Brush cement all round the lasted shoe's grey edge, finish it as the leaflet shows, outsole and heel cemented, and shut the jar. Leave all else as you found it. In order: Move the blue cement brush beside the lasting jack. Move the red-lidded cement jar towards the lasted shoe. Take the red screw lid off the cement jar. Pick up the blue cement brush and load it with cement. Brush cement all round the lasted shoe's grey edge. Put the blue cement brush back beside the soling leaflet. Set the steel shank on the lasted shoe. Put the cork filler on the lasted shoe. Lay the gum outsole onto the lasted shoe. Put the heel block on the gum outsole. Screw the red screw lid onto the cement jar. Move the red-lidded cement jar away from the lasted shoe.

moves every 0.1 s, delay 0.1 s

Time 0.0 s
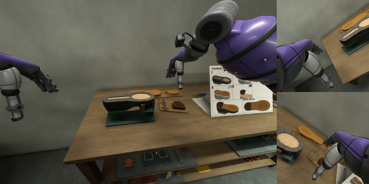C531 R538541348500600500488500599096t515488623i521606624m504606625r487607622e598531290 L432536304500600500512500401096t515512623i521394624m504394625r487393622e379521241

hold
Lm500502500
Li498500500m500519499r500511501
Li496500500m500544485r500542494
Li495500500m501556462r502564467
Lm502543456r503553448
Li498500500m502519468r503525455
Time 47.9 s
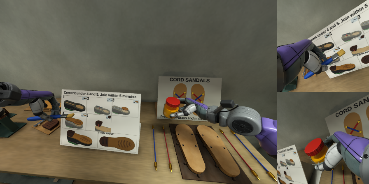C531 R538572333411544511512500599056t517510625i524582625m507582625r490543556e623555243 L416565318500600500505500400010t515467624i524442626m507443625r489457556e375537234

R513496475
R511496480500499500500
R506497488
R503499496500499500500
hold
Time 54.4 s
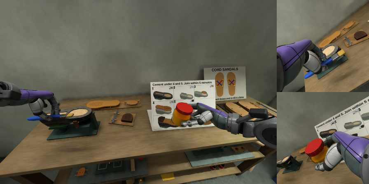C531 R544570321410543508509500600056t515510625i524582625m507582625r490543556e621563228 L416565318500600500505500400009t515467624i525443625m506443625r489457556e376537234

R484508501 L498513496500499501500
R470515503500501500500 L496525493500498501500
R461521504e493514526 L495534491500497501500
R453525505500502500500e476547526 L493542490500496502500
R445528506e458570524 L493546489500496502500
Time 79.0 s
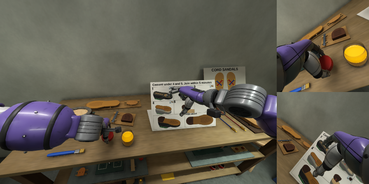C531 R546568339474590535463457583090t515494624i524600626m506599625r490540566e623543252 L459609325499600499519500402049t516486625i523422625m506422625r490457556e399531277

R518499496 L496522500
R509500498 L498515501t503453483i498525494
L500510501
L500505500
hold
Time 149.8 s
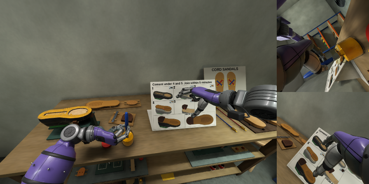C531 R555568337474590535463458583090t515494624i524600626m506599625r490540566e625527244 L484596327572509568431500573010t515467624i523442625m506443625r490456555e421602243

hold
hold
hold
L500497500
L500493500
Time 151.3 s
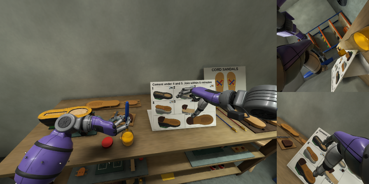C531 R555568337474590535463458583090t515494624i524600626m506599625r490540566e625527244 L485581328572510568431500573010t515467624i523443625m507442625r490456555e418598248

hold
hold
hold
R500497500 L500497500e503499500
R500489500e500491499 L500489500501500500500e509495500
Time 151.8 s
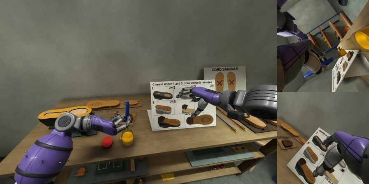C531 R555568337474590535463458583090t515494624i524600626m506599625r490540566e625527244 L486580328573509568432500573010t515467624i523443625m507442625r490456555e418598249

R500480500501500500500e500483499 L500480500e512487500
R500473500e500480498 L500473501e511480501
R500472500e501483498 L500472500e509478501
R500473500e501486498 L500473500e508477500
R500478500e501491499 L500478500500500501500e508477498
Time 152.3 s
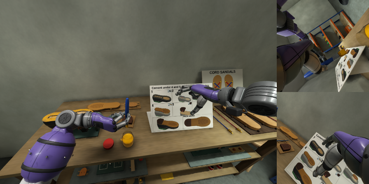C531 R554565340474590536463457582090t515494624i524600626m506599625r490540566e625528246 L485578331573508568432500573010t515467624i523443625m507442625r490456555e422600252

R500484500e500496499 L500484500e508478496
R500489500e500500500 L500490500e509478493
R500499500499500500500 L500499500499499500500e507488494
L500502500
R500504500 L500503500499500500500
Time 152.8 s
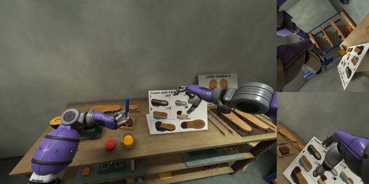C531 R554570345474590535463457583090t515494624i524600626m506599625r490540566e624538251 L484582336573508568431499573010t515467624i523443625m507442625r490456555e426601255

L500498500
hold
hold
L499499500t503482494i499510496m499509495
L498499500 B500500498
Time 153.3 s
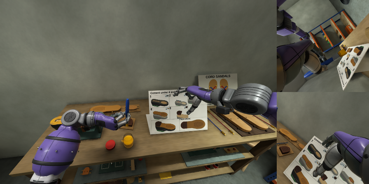C531 R554570345474590535463458583090t515494624i524600626m506599625r490540566e624538251 L485583336573509568431500573010t515467624i523443625m507442625r490456555e426601255

L497499499500499500500 B500500496
L496499499 B500500495
L495500499500499500500 B500500494
L494500499500498500500 B500500493
L493500499 B500500491
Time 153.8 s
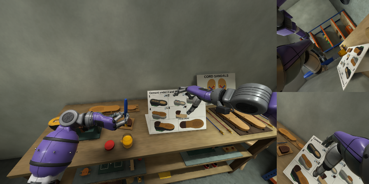C531 R554570345474590535463457583090t515494624i524600626m506599625r490540566e624538251 L483583336572509569431500572010t515467624i524443625m506443625r490456555e425601254

L491499499500498500500 B500500490
L490499498500498500500 B500500488
L490500497500497500500 B500500488
L489500497500497500500 B500500486
L488500498500497500500 B500500485
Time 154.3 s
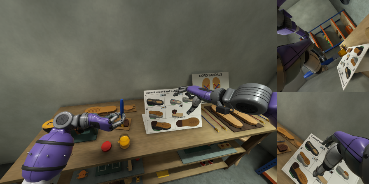C531 R554570345474590535463457583090t515494624i524600626m506599625r490540566e624538251 L478583335569509572428500569010t515467624i524443625m506443625r490456555e423602251

L487499497500497500500 B500500484
L486500496500497500500 B500500483
L486500496500496500500 B500500482
L485500496500496499500 B500500481
L484500495500496500500 B500500480
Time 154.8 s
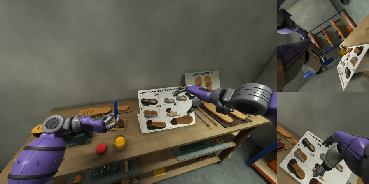C531 R554570345474590535463457583090t515494624i524600626m506599625r490540566e624538251 L471583333564509576424500565010t515467624i524443625m506443625r490456555e420602246

L483500495500496500500 B500500479
L483500494500496500500 B500500479
L483499494501496500500 B500500478
L483500493500495500500 B500500477
L482500493500495500500 B500500476
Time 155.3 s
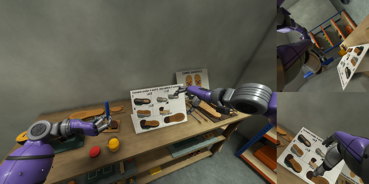C531 R554570345474590535463457583090t515494624i524600626m506599625r490540566e624538251 L462583331559509581419500559010t515467624i524443625m506443625r490456555e417602240

L481500492500495500500 B500500476
L481500492500495500500 B500500475
L482500492500495500500 B500500475
L481500491500495500500 B500500475
L481500491500495500500 B500500475
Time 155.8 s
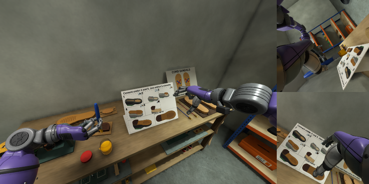C531 R554570345474590535463457583090t515494624i524600626m506599625r490540566e624538251 L452583327551509586414500551010t515467624i524443625m506443625r490456555e414603232

L481499490500495500500 B500500475
L481500490500495500500 B500500474
L482500489500495500500 B500500474
L483500489500495500500 B500500474
L482500489500495500500 B500500474
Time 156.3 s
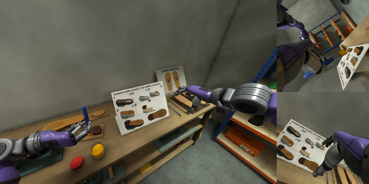C531 R554570345474590535463457583090t515494624i524600626m506599625r490540566e624538251 L442583321543509590410500543010t515467624i524443625m506443625r490456555e412602224

L482500489500495500500 B500500474
L482500488500495500500t502481494m499508497 B500500475
L483500488501495500500 B500500475
L484500488501495500500 B500500475
L484500488500495500500 B500500476
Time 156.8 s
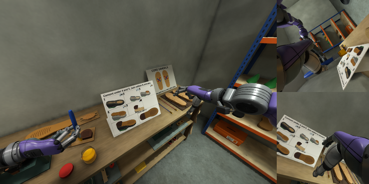C531 R554570345474590535463457583090t515494624i524600626m506599625r490540566e624538251 L432583315534509594406500534010t515467624i524443625m506443625r490456555e412602216

L485500488500495500500 B500500477
L486500489500496500500 B500500478
L486500488500496500500 B500500477
L486500488500496500500 B500500478
L487500489500496500500 B500500479
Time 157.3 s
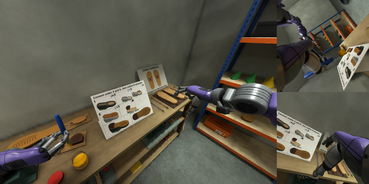C531 R554570345474590535463457583090t515494624i524600626m506599625r490540566e624538251 L424583309526509596404500526010t515467624i524443625m506443625r490456555e413602208

L488500489500496500500 B500500480
L489500490500496500500 B500500481
L490500490500496500500 B500500482
L490500490500497500500e501497488 B500500483
L491500490500497500500 B500500484
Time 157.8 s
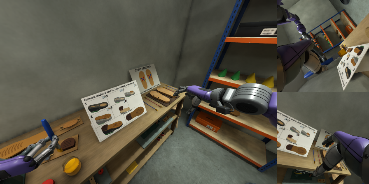C531 R554570345474590535463457583090t515494624i524600626m506599625r490540566e624538251 L418583304519509598402500519010t515467624i524443625m506443625r490456555e415601203

L491500492500497500500 B500500486
L493500492500497500500 B500500487
L493500493500498500500 B500500488
L494500493500498500500 B500500489
L495500494500498500500 B500500490
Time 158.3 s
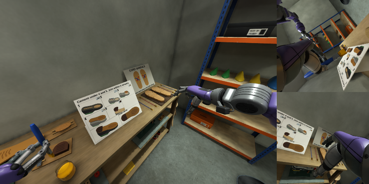C531 R554570345474590535463457583090t515494624i524600626m506599625r490540566e624538251 L413583299514509599401500515010t515467624i524443625m506443625r490456555e416600198

L496500495500498500500 B500500491
L496500496 B500500492
L496500496500499500500 B500500494
L497500497500499500500 B500500496
L499500498 B500500497
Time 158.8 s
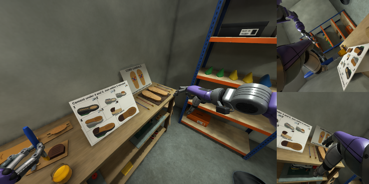C531 R554570345474590535463457583090t515494624i524600626m506599625r490540566e624538251 L410583297512509599401500512010t515467624i524443625m506443625r490456555e417600196

hold
hold
hold
L494500503500495499500
L487501506499488499500
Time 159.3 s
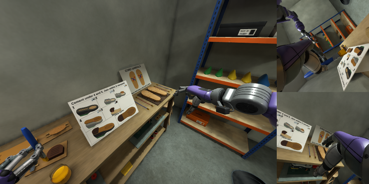C531 R554570345474590535463457583090t515494624i524600626m506599625r490540566e624538251 L410583296511509599401500511010t515467624i524443625m506443625r490456555e418600196

L475502512497477497500
L465504517496468496500
L459504521496462496500
L456504523496460496500
L456503522497460496500e504505510
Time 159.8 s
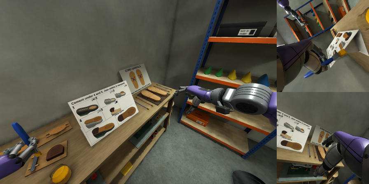C531 R554570345474590535463457583090t515494624i524600626m506599625r490540566e624538251 L395584303469515594405504468010t515467624i524443625m506443625r490456555e423603195

L460502521497463496500e508511525
L460501522498463496500e522521552
L458502523497463496500e536523578
L455503525496461495500e541515595
L453503526496459495500e541499604
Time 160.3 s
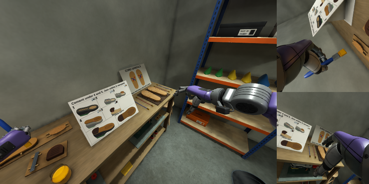C531 R554570345474590535463458583090t515494624i524600626m506599625r490540566e624538251 L370586313419523554446507416010t515467624i524443625m506443625r490456555e432610215

L453504526496459495500e536483603
L455506527496461495500e520471590
L457511527496465495500e500467570
L462517523497474497500e484472544
L468525518498483498500e476482521
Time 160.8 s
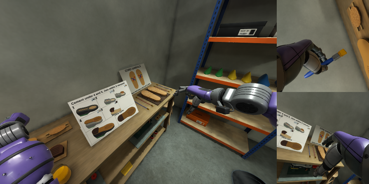C531 R554570345474590535464457583090t515494624i524600626m506599625r490540566e624538251 L345590324406533489512502401010t515467624i524443625m506443625r490456555e443602261

L476530513499491499500e473491503
L482533510e472498492
L484533508e472499489
L485533507e478497493
L487527506
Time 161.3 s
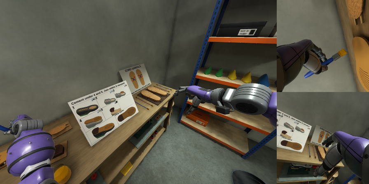C531 R554570345474590535463458583090t515494624i524600626m506599625r490540566e624538251 L333605330410534473529500404010t515467624i524443625m506443625r490456555e430597264

L491518504
L495510502
L498505501i498511496m500509495
hold
hold
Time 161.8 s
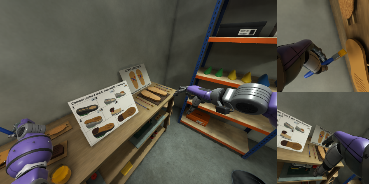C531 R554570345474590535463457583090t515494624i524600626m506599625r490540566e624538251 L329614332410534473528500404010t515467624i524443625m506443625r490456555e425595264

L498503497
L495507493
L493510490
L493511489
L500508490
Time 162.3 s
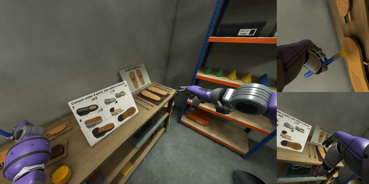C531 R554570345474590535463457583090t515494624i524600626m506599625r490540566e624538251 L327616330410535473528500404010t515468624i524443625m507443625r490456555e424596263

L508505492
L515502498
L517500505e508505498
L515500512e502500502
L509500516e498494508
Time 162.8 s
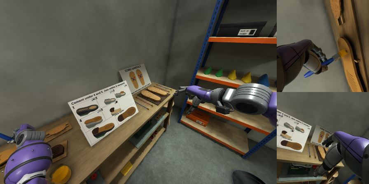C531 R554570345474590535463457583090t515494624i524600626m506599625r490540566e624538251 L331619328410535474528500404010t515468624i524443625m507443625r490456555e427599259

L500500519e494489514
L494500518e491486516
L487500513
L483499507
L482501499t504481493m499508496
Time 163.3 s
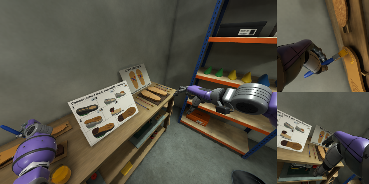C531 R554570345474590535464457583090t515494624i524600626m506599625r490540566e624538251 L331618336410534473529500404010t515468624i524443625m507443625r490456555e424593265

L483500492
L488500485500500500500
L495499482
L503500482
L510501484
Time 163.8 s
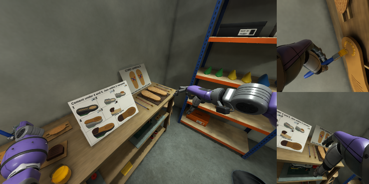C531 R554570345474590535463457583090t515494624i524600626m506599625r490540566e624538251 L324618331410534473529500404010t516467624i524443625m506443625r490456555e420593263

L515501490
L518500497
L515500506
L510501512
L501500514
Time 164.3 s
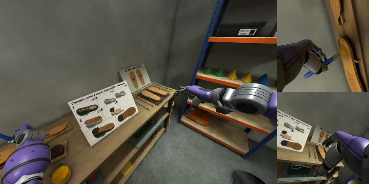C531 R554570345474590535463457583090t515494624i524600626m506599625r490540566e624538251 L331619328410534473528500404010t516468624i524443625m506443625r490456555e425599258

L494498512
L492490506
L493482502t502481494i497511495
L496479500
L499481500
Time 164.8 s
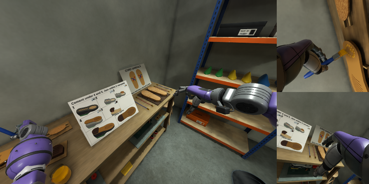C531 R554570345474590535463457583090t515494624i524600626m506599625r490540566e624538251 L329615332410534473529500404010t516468624i524443625m506443625r490456555e424595263

L500489500
hold
hold
hold
L501494499
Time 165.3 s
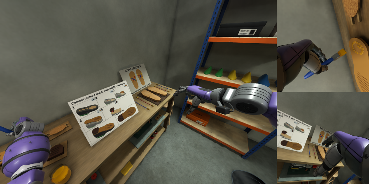C531 R554570345474590535463457583090t515494624i524600626m506599625r490540566e624538251 L329610332410534473528500404010t515468624i523443625m506443624r490456555e423595263

L502486498
L503476496499501500500
L505468492496503498500
L508465485491508496500
L511465477485514493500
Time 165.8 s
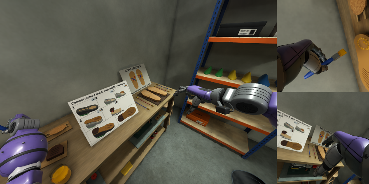C531 R554570345474590535463457583090t515494624i524600626m506599625r490540566e624538251 L330601330410535474527498404010t515468624i523443625m506443624r490456555e423596262

L514472471478520489500
L516475466473525487500
L518477462469529485500e464485482
L518476460467530484500e462477489
L517475461467530484500e461470495
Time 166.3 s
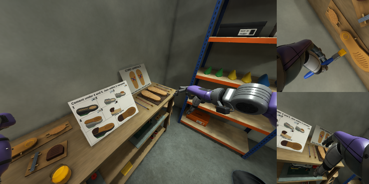C531 R554570345474590535463457583090t515494624i524600626m506599625r490540566e624538251 L338587316411544492487458410010t515468624i523443625m506443624r490456555e410595251

L516478463469527485500e462467494
L512480469474523488500e454460475
L510484475478519490500e448450458
L508487476480516490500e453443455
L509487475480517489500t501480493i499510496m500507497e462438462
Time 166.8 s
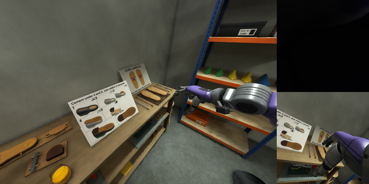C531 R554570345474590535463457583090t515494624i524600626m506599625r490540566e624538251 L346577300422562505442431456010t515468624i523443625m506443624r490456555e388576240

L511485474479518488500e472436470
L510486477481516490500e481443479
L506489483486511493500e490459488
L503495490492507495500e496479493
Le499492497
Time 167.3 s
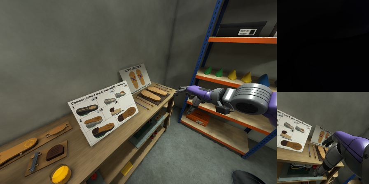C531 R554570345474590535463458583090t515494624i524600626m506599625r490540566e624538251 L352570288434575502425434499010t514467624i524443625m507442625r490456555e375548226

hold
hold
Lt503481493m499508496
B501502496
B505507486
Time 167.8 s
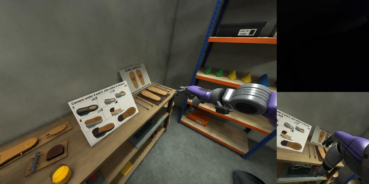C531 R554571345474590535463457583090t515494624i524600626m506599625r490540566e624538251 L352570287436576502424435503010t514467624i524443625m507442625r490456555e375546226

B511514473
B517522460
B521527450
B524531443
B526533438
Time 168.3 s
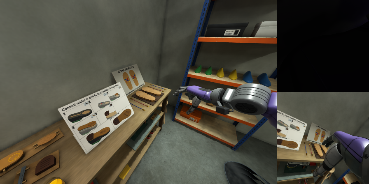C531 R554571345474590535463457583090t515494624i524600626m506599625r490540566e624538251 L352570287435576502424435502010t515467624i524443625m507442625r490456555e375546226

B527533437
B526531440
B523529445
B519524454
L501499499500500500500t504481494 B514518465
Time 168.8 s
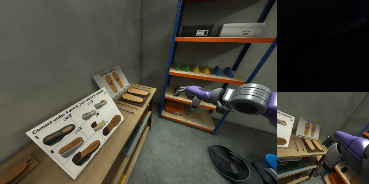C531 R554571345474590535463457583090t515494624i524600626m506599625r490540566e625538251 L352571287436576502424436502010t515467624i524443625m507442625r490456555e375546225

B509512478
B503505491
hold
hold
hold
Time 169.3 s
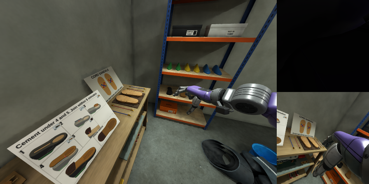C531 R554571345474590535463458583090t515494624i524600626m506599625r490540566e624538251 L352571287436577502423436503010t516467624i524443625m507443625r490456555e375546226

hold
hold
hold
hold
L497503505500500496500e500499507
